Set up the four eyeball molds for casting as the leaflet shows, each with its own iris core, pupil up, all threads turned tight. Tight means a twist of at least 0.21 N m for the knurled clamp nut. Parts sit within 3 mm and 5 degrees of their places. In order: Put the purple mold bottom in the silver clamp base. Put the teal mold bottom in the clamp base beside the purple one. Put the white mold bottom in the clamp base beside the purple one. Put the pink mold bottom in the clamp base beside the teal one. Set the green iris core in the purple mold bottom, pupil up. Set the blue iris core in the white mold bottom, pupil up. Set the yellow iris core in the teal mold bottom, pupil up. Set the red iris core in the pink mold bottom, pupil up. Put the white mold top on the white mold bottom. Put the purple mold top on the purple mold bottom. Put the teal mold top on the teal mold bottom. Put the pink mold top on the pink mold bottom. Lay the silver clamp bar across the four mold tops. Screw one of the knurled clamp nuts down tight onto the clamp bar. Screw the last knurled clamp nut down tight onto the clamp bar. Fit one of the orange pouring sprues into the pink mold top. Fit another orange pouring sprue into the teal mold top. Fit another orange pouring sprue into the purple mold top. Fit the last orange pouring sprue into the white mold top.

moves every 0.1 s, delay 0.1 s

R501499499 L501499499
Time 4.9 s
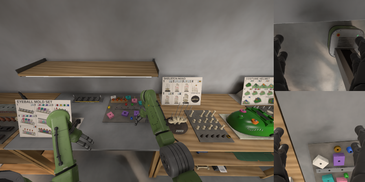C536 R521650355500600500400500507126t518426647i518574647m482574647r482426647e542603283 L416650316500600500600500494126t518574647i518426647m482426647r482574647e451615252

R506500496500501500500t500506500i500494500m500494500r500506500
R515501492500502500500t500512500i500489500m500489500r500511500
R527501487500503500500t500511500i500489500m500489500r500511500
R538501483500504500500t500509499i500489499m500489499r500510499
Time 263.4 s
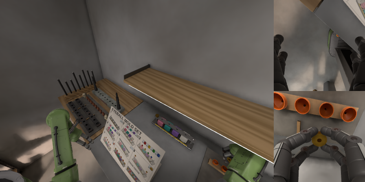C536 R642664302500600500415500552003t519491646i518510645m482510645r482490645e584623257 L416649316500600500600500494126t518574647i518426647m482426647r482574647e450614253

R495495503500498497500r500506498
R490493506500497495500t500503499i500495498m500495498r500505498
R485495509500495493500
R481497512500493493500
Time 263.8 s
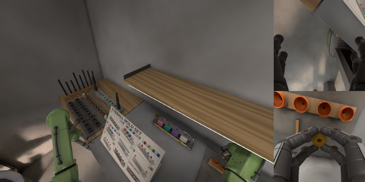C536 R640663304505600500413504549002t519491646i518509645m482509645r482491645e580624256 L416649316500600500600500494126t518574647i518426647m482426647r482574647e450614253

R477498515500492492500i500496499m500496499r500504499
R473498519499490491500t499503499
R467498523498488490500t499502499i500497499m500497499r500503499
R463496526498487489500
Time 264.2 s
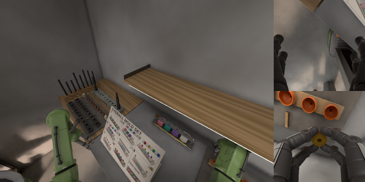C536 R630662312517598500409516537002t519491646i518510646m482509645r482491645e572627256 L416649316500600500600500494126t518574647i518426647m482426647r482574647e450614253

R460495527497486489500t500501499i500498499m500498499r500502499
R460493527497486490500i500499499m500499499r500501499
R464492524497487492500
R469491521497489494500t500503500i500496499m500496499r500503499
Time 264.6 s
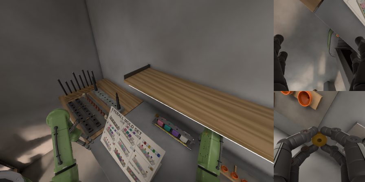C536 R617660322531595501407530520003t519491646i518510646m482510645r482490645e566628256 L417649316500600500600500494126t518574647i518426647m482426647r482574647e451614253

R473494517497491497500t499505498i500493497m500493497r500507497
R476497515498492500500t499506498i500491497m500491497r500509497
R484500513499493503500t499504498i500493497m500494497r500506497
R492501510499495504500t500503498i500495498m500496498r500504498
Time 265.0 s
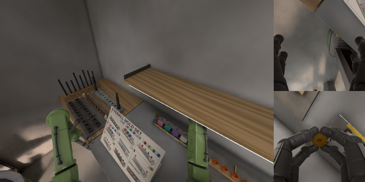C536 R604658330536593502407536504001t519492646i518509645m482509645r482491645e563626260 L417649316500600500600500494126t518574647i518426647m482426647r482574647e451614253

R498501505500497503500t500502499i500497499m500497499r500502499
Rt500501499i500498499m500498499
Rt499502499i500496499m500496499r500504499
Rt499503499i500495498
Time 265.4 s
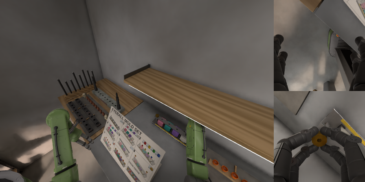C536 R603658333533594503406533501002t519491645i518510645m482509645r482491645e563626261 L416649316500600500600500494126t518574647i518426647m482426647r482574647e451614253

Rt500504499i500494498m500494498r500506498
hold
R500500500i500495498m500495498r500504498
Rt499502499i500497499m500497499r500503499
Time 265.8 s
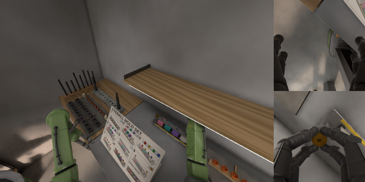C536 R603658333533594503406533501002t519492646i518509645m482509645r482491645e563626261 L417649316500600500600500494126t518574647i518426647m482426647r482574647e451614253

R500500499t499501499i500499499m500499499r500501499
Rt499500500
Ri500500499m500500499r500501500
Rt500502499i500497499m500497499r500503499
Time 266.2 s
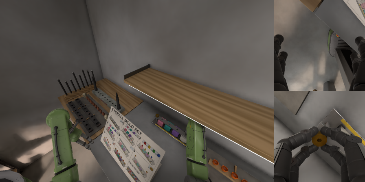C536 R603659333533594503406533501003t519491646i518510645m482510645r482490645e563626261 L417649316500600500600500494126t518574647i518426647m482426647r482574647e451614253

R501500499500500501500t500504498i500495498m500495498r500505498
R501501499500500503500i500494498m500494498
R501501499499500504500r500505498
R501501499499500504500t499504499i500494498m500494498r500506498
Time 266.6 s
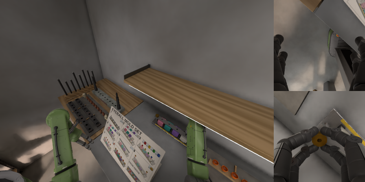C536 R603659333531595503405531501002t519492645i518510645m482509645r482491645e564626261 L417649316500600500600500494126t518574647i518426647m482426647r482574647e451614253

R501501499500500504500
R501501499500500504500
R501500499500500504500t500503498i500496498m500496498r500504498
R501500499500500505500t500502499i500497499m500497499r500502499
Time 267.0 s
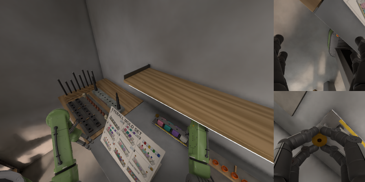C536 R603660333525597502403525500002t519492646i518509645m482509645r482491645e565625262 L416649316500600500600500494126t518574647i518426647m482426647r482574647e451614253

R501501499500500506500t500501500i500499500m500499500r500501500
R502502499500500506500m500498500
R502501499500500506500t499502499i500497499r500502499
R501501499500500507500t499501499i500498499m500499499r500502499
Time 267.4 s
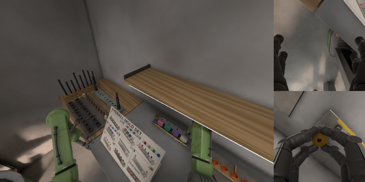C536 R604661333518598501402518500003t519491646i518510646m482510645r482490646e567624264 L417649316500600500600500494126t518574647i518426647m482426647r482574647e451614253

R502502499500500508500t499500500i500499500r500501500
R502502499499500508500i500501500m500501500r500499500
R501501499499500507500t500501500i500499500m500499500r500501500
R501502499500500507500t500501499r500502499
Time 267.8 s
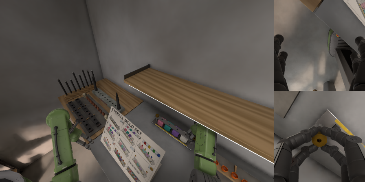C536 R604661333506600500400506500003t519491646i518510646m482510645r482490646e570622266 L417649316500600500600500494126t518574647i518426647m482426647r482574647e451614253

R501502499500500505500
hold
Rt500501500i500497499m500497499r500502499
Rt500503499i500495498m500495498r500505498
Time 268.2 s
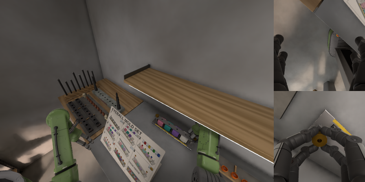C536 R604661333500600500400500500002t519492645i518510645m482510645r482491645e572621267 L417649316500600500600500494126t518574647i518426647m482426647r482574647e451614253

Ri500494498m500494498
R500502499500507500500m500495498
R500502499500520500500i500495498
R500501499500535500500r500504499e500501501
R500501499500547500500i500497499m500496499e500498500
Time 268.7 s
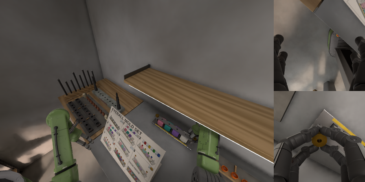C536 R604661333500600500401500512001t519492645i518509645m482509645r482491645e572622267 L417649316500600500600500494126t518574647i518426647m482426647r482574647e451614253

R500501499500554500500r500503499e500499500
R500501499500556500500t499502499m500497499e500501501
R500501499500556500500e500501501
R500501499500556500500i500498499e500502501
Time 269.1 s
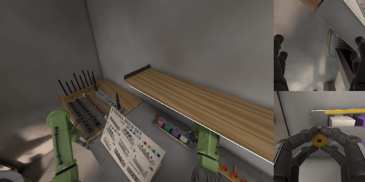C536 R604662333500600500442500581001t519492645i518509645m482509645r482491645e572622267 L417650316500600500600500494126t518574647i518426647m482426647r482574647e451615253

R500501499500556500500e500502501
R501501499501556500500i500497499e500501500
R500501499501556500500t500503499m500495499r500504499e500500500
R500501499500557500500i500496498m500495498e500501500
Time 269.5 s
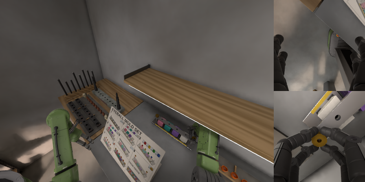C536 R604662333500600500507500600002t519491645i518509645m482509645r482491645e572622267 L417649316500600500600500494126t518574647i518426647m482426647r482574647e451615253

R500501499500557500500t500504499m500494498r500505498e500502501
R500501499500556500500m500495498
R500501499500551500500
R500501499500543500500t499503499i500497500m500496499r500503499
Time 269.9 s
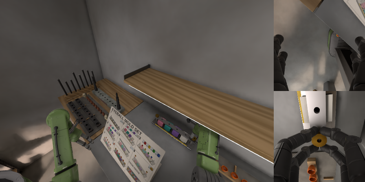C536 R604662333500600500577500564001t519492646i518509645m482509645r482491645e572623267 L417649316500600500600500494126t518574647i518426647m482426647r482574647e451615253

R500501499500528500500t500501500i500499500m500498500r500502500
Rt500499500i500499500m500499500r500501500
R500501499500502500500i500501500m500501500r500499500
Rt500498500i500502500m500502500r500498500
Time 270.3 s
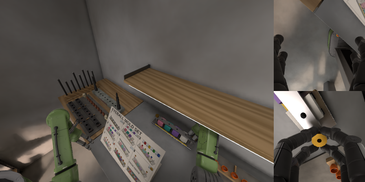C536 R604662333500600500597500526002t519491646i518509645m482509646r482491645e572625268 L417649316500600500600500494126t518574647i518426647m482426647r482574647e451615253

Rt500498500i500503500m500502500r500497500
Rt500497500i500504500m500503500r500497500
Rt500493500i500508500m500507500r500493500
Rt499493501i500509501m500508501r500492501
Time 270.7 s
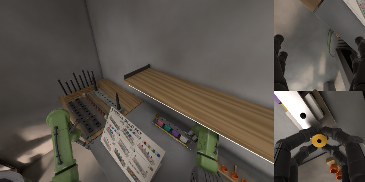C536 R604662333500600500596500527008t519488646i518512645m482512645r482488645e572625268 L416649316500600500600500494126t518574647i518426647m482426647r482574647e451614253

Ri500505501m500506501
R500499498500495500500i500501501m500502501r500498501
R500499498500488500500
R500499499500480500500
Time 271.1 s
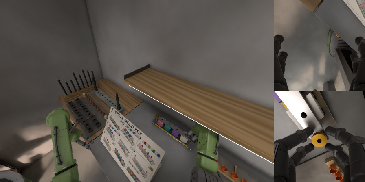C536 R604662333500600500595500531020t518482647i518519646m482519646r482481646e572625267 L416649316500600500600500494126t518574647i518426647m482426647r482574647e451614253

R500499499500473500500
R500499499501464500500
R500499499501455500500
R500500499500449500500
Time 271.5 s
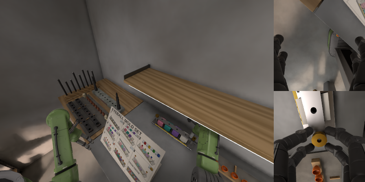C536 R604662333500600500572500569020t518482647i518518646m482518647r482482646e572624267 L416649316500600500600500494126t518574647i518426647m482426647r482574647e451614253

R500500499500446500500
R500499499500446500500
R500499499500447500500
R499499499500447500500
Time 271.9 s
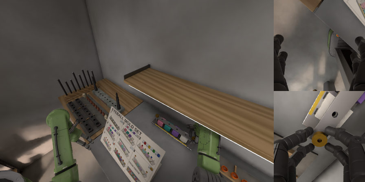C536 R604662333500600500504500600020t518482647i518518646m482518647r482482646e571620266 L416649316500600500600500494126t518574647i518426647m482426647r482574647e451614253

R499499499500446500500
R500500499500446499500
R500500499500446500500
R500499499500446500500
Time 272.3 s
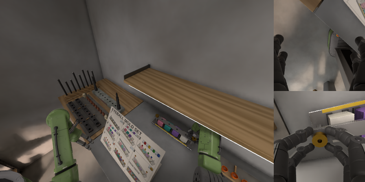C536 R604662333500600500426500567020t518482647i518518646m482518647r482482646e571616265 L417649316500600500600500494126t518574647i518426647m482426647r482574647e451614253

R500499499500446500500
R500499499500446500500
R500499499500446500500
R500499499500446500500
